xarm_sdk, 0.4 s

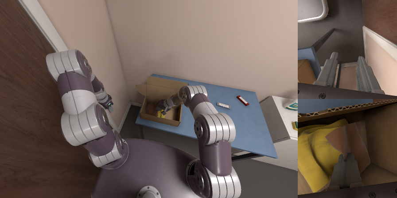R 470 65 863, 0 54 -84, 1 84 54, 3. L 316 376 1002, 1 0 -100, 34 94 0, 37. Base. Camera 12 19 1676, 55 14 -82, 24 -97 0
right.set_servo_cartesian([470.4, 64.7, 863.0, 147.0, -0.4, 179.8])
right.set_gripper_position(31)
left.set_servo_cartesian([315.8, 376.0, 1001.5, 179.8, 0.3, 160.0])
left.set_gripper_position(332)
base.move(0.0, 0.0, 0.0)

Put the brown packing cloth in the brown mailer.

right.set_servo_cartesian([469.6, 36.2, 843.6, 145.8, -0.3, 179.8])
right.set_gripper_position(0)
left.set_servo_cartesian([315.9, 376.3, 1001.4, 179.8, 0.3, 160.0])
